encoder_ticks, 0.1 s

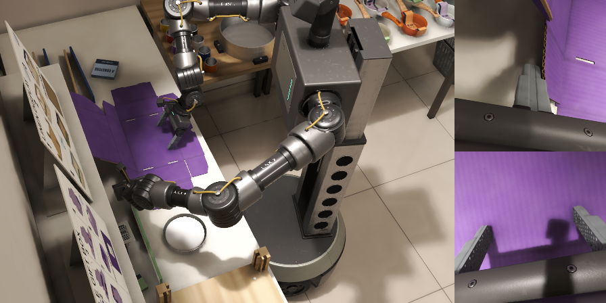R joints 92 8 -121 110 -56 -37 -7, 513 -60 18, 46 12 -88, 26 -97 0, 104. L joints 76 34 -96 69 -35 23 -123, 658 155 42, 19 -70 -68, -96 -27 1, 0. Torso joints 712. Base. Camera 580 1294 1675, -13 -60 -79, -99 14 6
3097,2143,667,3303,1406,1631,1965,104,2915,2430,951,2837,1648,2311,653,0,712,0,0,2048

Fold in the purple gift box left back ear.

3082,2143,662,3283,1421,1639,1943,103,2899,2469,994,2966,1615,2138,834,0,711,0,0,2048
